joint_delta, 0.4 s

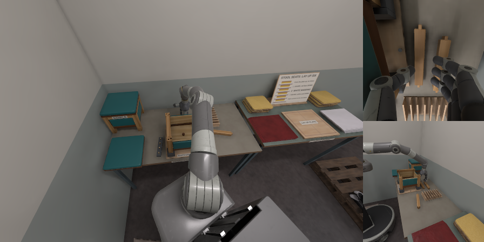R joints 38 76 24 50 -46 68 -7, 704 -346 93, 0 0 -100, 88 -48 0, 41, tips 0 -33 175, 30 31 178, 0 31 178, -30 31 178. Torso joints 864. Base. Head -32 49. Camera 7 116 970, 56 -34 -75, -52 -85 0

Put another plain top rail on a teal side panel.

R503536517481477487507501t500500500i500500500m500500500r500499500 B500500500 E501500
